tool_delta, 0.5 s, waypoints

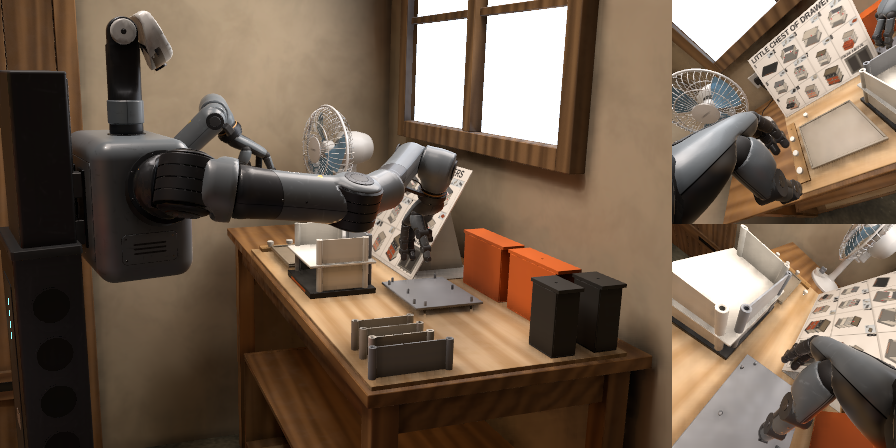R 190 418 1611, 7 97 -22, -29 23 93, 90, tips 17 -6 124, 28 100 125, 6 100 125, -13 40 67. L -211 304 1907, 0 100 0, -87 0 -50, 50, tips 17 -13 124, 27 -80 125, 6 -80 124, -13 -40 67. Base. Camera 1262, 0 21 98, 100 -1 0

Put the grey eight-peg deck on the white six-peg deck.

R503502509500500500500t500500500i500500500m500499500r500500500 L500502499500500500499t500500500i500500500m500500500r500500500 B500500500
